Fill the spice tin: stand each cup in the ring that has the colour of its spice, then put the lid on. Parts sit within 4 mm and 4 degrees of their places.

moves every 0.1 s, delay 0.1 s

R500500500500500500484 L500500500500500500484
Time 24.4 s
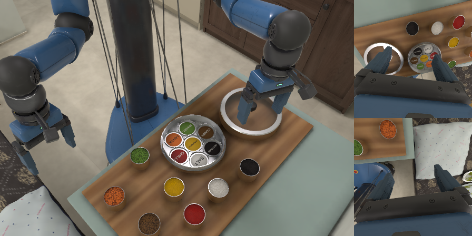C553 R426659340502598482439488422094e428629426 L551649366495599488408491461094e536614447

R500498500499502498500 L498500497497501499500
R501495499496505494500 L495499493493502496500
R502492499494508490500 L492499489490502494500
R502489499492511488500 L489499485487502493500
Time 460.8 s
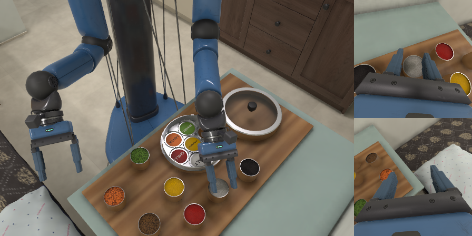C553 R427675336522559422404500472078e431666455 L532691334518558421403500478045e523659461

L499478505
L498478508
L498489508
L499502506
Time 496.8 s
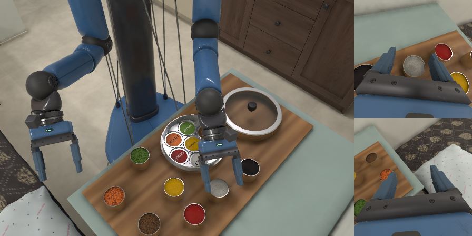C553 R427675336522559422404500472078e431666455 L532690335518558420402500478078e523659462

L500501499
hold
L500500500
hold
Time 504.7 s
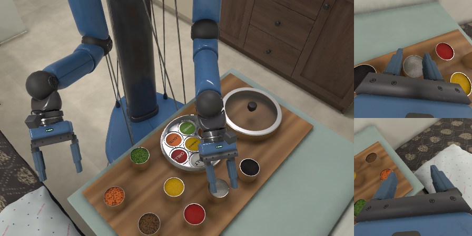C553 R427675336522559422404500472078e431666455 L532691334518558421402500478045e523659461

hold
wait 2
L500492500
L500484501500500500533
L499478505
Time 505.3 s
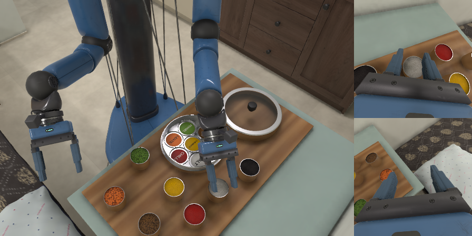C553 R427675336522559422404500472078e431666455 L532688334518558420402500478045e523659461

L498478508
L498489508
L499501506
L500504503
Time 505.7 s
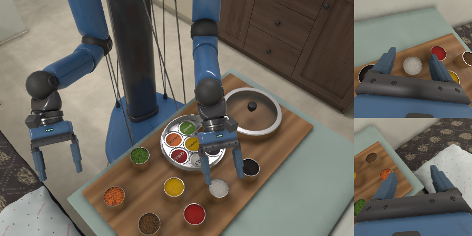C553 R427675336522559422404500472078e431666455 L531682337518558421402500478078e523659463

L500502501
hold
hold
L501506497
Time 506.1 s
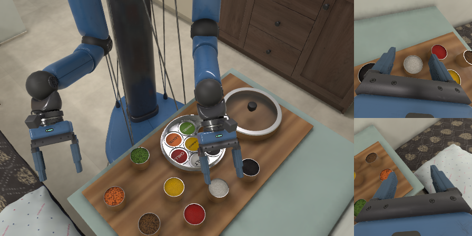C553 R427675336522559422404500472078e431666455 L531683338518558421402500478078e523660464

L501512494
L501514494
L501513495
L501509496
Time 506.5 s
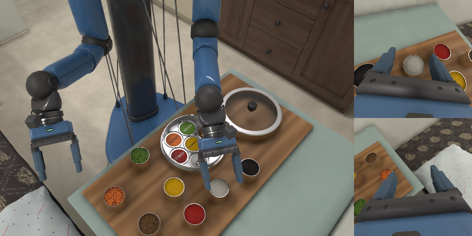C553 R427675336522559422404500472078e431666455 L532688336518558421402500478078e523659462

L501505497500500500467
L500503498
hold
L500501500
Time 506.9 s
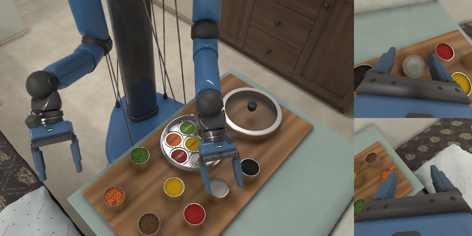C553 R427675336522559422404500472078e431666455 L532691334518558421402501478078e523659461

hold
hold
hold
hold
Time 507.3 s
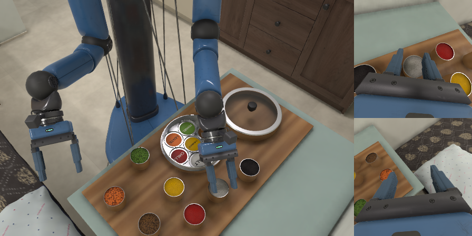C553 R427675336522559422404500472078e431666455 L532691334518558421402501478045e523659461

hold
L500492500
L500484501499500500533
L499478504
L498478508
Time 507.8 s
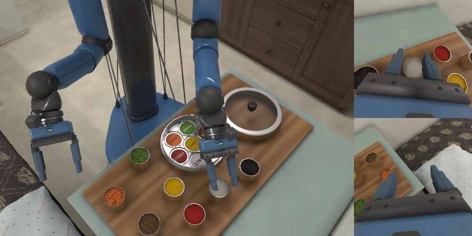C553 R427675336522559422404500472078e431666455 L532686335518557420402500478045e523659461

L498489508
L499501506
L500504503
L500502501
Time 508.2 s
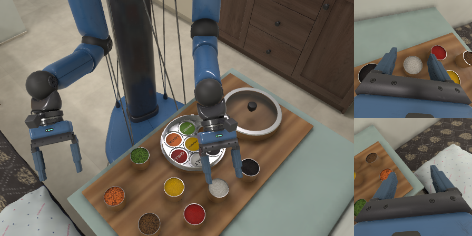C553 R427675336522559422404500472078e431666455 L531683338518557420402500478078e523660464

hold
hold
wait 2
L501506497
L501512494
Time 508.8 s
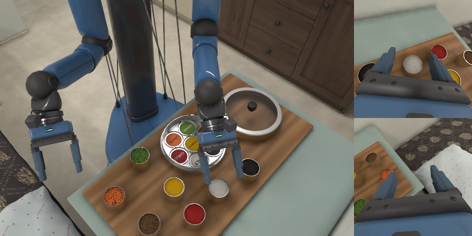C553 R427675336522559422404500472078e431666455 L531683338518557420402500478078e523660464

L501514494
L501512495
L501509496
L501506497500500501467
